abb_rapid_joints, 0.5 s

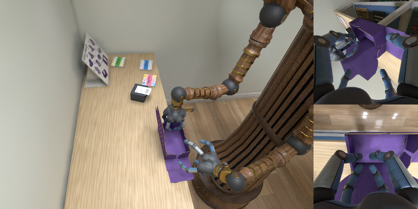R joints -30 11 11 99 -3 -109 -28, 585 -55 105, 2 0 -100, 69 72 1, 34, tips 0 -27 179, 27 0 179, 0 27 178, -26 0 179. L joints -1 -14 20 107 68 -84 -68, 521 159 136, 40 -81 -43, -41 27 -87, 155, tips 0 87 179, 87 0 179, 0 -87 179, -88 0 179. Torso joints 560. Base. Camera 846 663 1107, -14 -67 -73, -99 16 5
T_ROB_R: MoveAbsJ [-30.2,11.3,11.3,98.8,-2.8,-108.6,-27.8], vmax, fine, tool0;
T_ROB_R: g_MoveTo 33.7;
T_ROB_R: Set_thumb [0.0,-26.6,178.7];
T_ROB_R: Set_index [26.6,0.1,178.9];
T_ROB_R: Set_middle [-0.1,26.7,178.4];
T_ROB_R: Set_ring [-26.4,0.0,178.9];
T_ROB_L: MoveAbsJ [-1.4,-13.7,20.0,106.8,68.3,-84.2,-68.5], vmax, fine, tool0;
T_ROB_L: g_MoveTo 154.6;
T_ROB_L: Set_thumb [0.0,87.2,178.9];
T_ROB_L: Set_index [87.3,0.3,178.5];
T_ROB_L: Set_middle [-0.2,-87.0,178.6];
T_ROB_L: Set_ring [-87.6,-0.4,179.0];
Set_torso [560.4];
Set_base [0.0,0.0,0.0];

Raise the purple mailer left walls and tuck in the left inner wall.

T_ROB_R: MoveAbsJ [-31.4,11.4,10.5,95.9,-2.5,-105.8,-25.7], vmax, fine, tool0;
T_ROB_R: g_MoveTo 34.2;
T_ROB_R: Set_thumb [0.0,-26.8,178.7];
T_ROB_R: Set_index [27.2,0.1,178.9];
T_ROB_R: Set_middle [-0.2,27.1,178.6];
T_ROB_R: Set_ring [-26.6,0.0,178.9];
T_ROB_L: MoveAbsJ [0.4,-28.0,11.7,117.2,58.6,-59.2,-73.9], vmax, fine, tool0;
T_ROB_L: g_MoveTo 155.1;
T_ROB_L: Set_thumb [0.0,86.8,178.8];
T_ROB_L: Set_index [87.6,0.3,178.5];
T_ROB_L: Set_middle [-0.2,-87.4,178.5];
T_ROB_L: Set_ring [-87.3,0.0,178.7];
Set_base [-0.1,0.0,0.0];
